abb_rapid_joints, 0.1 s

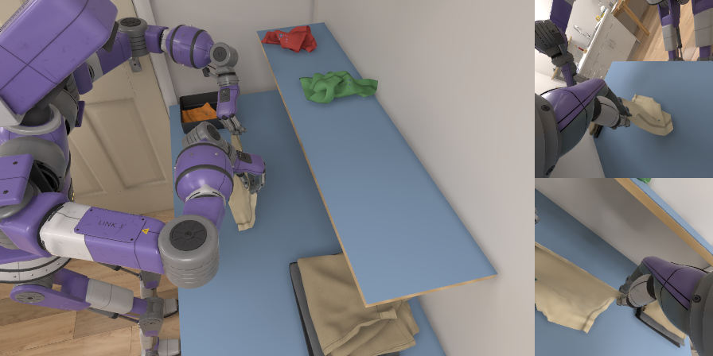R joints 109 30 -95 116 48 -84 89, 486 -23 969, -3 0 -100, 100 2 -3, 0, tips 15 40 126, 22 51 126, 3 50 127, -13 47 121. L joints 104 61 -86 95 123 -67 -98, 485 198 973, 29 -15 -95, 44 90 0, 0, tips 14 -42 126, 23 -50 126, 4 -51 127, -13 -47 122. Torso joints 452. Base. Camera 416 -625 1700, 13 64 -76, 97 -23 -3
T_ROB_R: MoveAbsJ [108.9,30.0,-94.5,116.2,47.8,-84.1,88.9], vmax, fine, tool0;
T_ROB_R: g_MoveTo 0.0;
T_ROB_R: Set_thumb [15.0,39.9,125.5];
T_ROB_R: Set_index [21.8,50.7,125.8];
T_ROB_R: Set_middle [3.3,50.0,126.6];
T_ROB_R: Set_ring [-12.6,46.9,121.2];
T_ROB_L: MoveAbsJ [103.6,60.5,-86.3,94.5,122.6,-66.7,-98.2], vmax, fine, tool0;
T_ROB_L: g_MoveTo 0.0;
T_ROB_L: Set_thumb [13.6,-41.7,125.5];
T_ROB_L: Set_index [23.0,-50.2,125.6];
T_ROB_L: Set_middle [3.9,-50.5,126.6];
T_ROB_L: Set_ring [-12.9,-46.9,122.0];
Set_torso [451.8];
Set_base [0.0,0.0,0.0];

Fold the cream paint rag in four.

T_ROB_R: MoveAbsJ [106.8,29.3,-95.4,112.1,44.5,-80.7,87.6], vmax, fine, tool0;
T_ROB_R: Set_thumb [16.9,58.7,119.0];
T_ROB_R: Set_index [20.2,40.6,122.0];
T_ROB_R: Set_middle [4.3,42.8,123.0];
T_ROB_R: Set_ring [-12.6,46.7,121.1];
T_ROB_L: MoveAbsJ [101.2,58.0,-85.9,89.7,122.5,-65.6,-101.7], vmax, fine, tool0;
T_ROB_L: Set_thumb [16.5,-61.7,118.3];
T_ROB_L: Set_index [20.4,-39.6,121.3];
T_ROB_L: Set_middle [4.4,-43.5,123.2];
T_ROB_L: Set_ring [-12.9,-47.3,122.0];
Set_base [-0.1,-0.2,0.0];
